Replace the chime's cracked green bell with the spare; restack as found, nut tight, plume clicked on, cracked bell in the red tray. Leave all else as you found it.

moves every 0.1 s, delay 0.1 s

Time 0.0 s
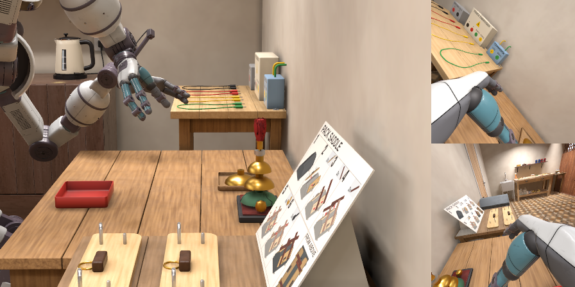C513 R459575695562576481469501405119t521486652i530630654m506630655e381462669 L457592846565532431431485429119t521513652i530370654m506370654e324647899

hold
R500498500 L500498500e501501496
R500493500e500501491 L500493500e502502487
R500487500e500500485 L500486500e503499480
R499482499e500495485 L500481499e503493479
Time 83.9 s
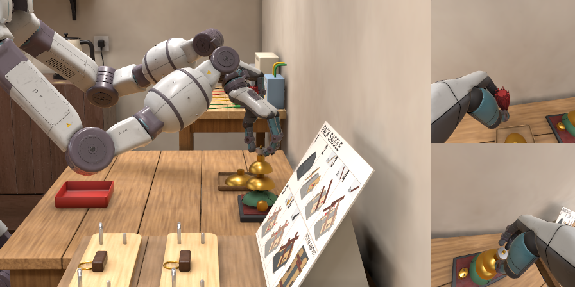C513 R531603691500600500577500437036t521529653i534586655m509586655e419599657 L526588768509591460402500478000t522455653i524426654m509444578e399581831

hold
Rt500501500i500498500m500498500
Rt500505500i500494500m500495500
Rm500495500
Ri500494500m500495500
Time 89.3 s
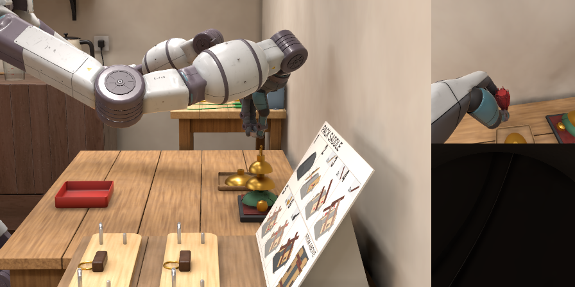C513 R527591692501600500460500592021t522536653i534577655m509576655e443561627 L526588768509591460402500478000t522455652i524426654m509444578e399580831

R478500502500517500500
R476501502500518501500
R476502502501518501500
R476504502501518500500
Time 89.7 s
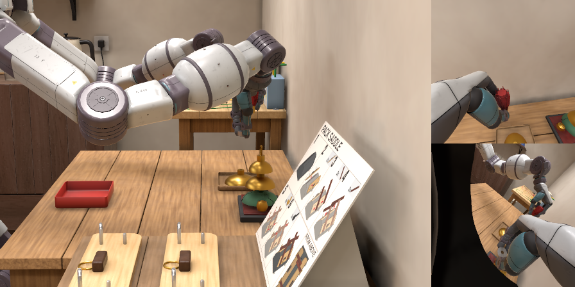C513 R518591693500600499481501598021t522536653i534577655m509576655e436568619 L526588768509591460402500478000t522455652i524426654m509444578e399580831

R476508502501518500500
R476511501501518500500t500511497
R476515502501518500500
R476519502501518500500
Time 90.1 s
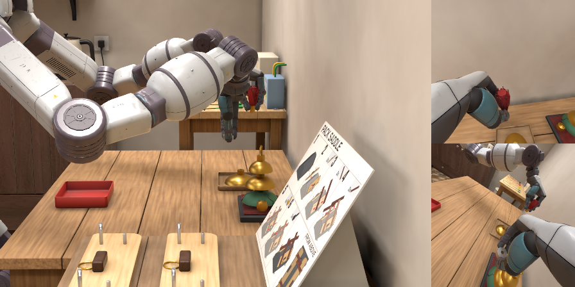C513 R507596694500600500512500599020t522536653i534577655m509576655e422578608 L526588768509591460402500478000t522455652i524426654m509444578e399580831

R476523502501518500500
R476527502500518500500
R476528502500518500500
R476527502500518500500
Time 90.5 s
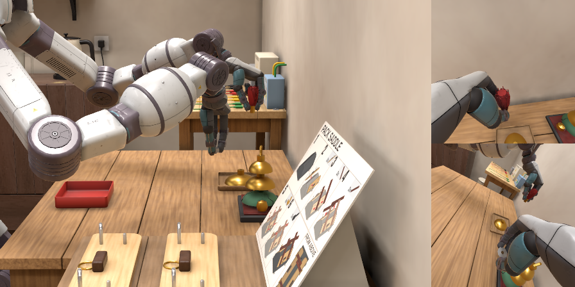C513 R497606695500600500538500593020t521536653i534577655m509576655e408586601 L526588768509591460402500478000t522455652i524426654m509444578e399580831

R475527503501518500500
R475527503501518500500
R475528502500518500500
R476529502500518500500
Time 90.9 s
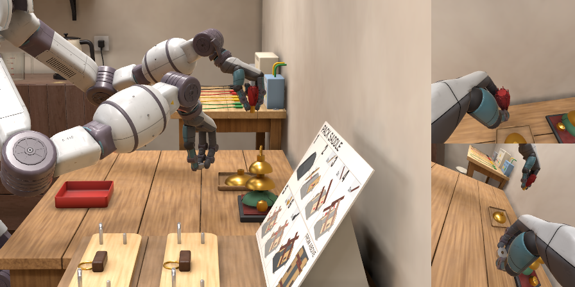C513 R488616696500600501559500581020t521536653i533577655m509576655e398592598 L526588768509591460402500478000t522455652i524426654m509444578e399580831

R477531503500518500500
R481535502499515500500
R486538502499510500500
R492537501500505500500
